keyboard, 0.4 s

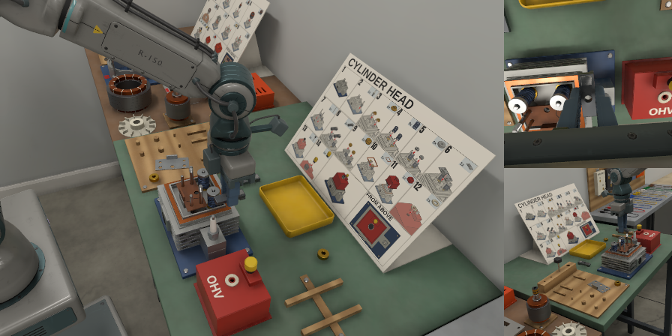R -15 519 513, 0 100 0, 41 0 -91, 17. Base. Camera 1454, 3 66 75, 100 -5 0

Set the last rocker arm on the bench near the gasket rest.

> d71 f53 s28 x9
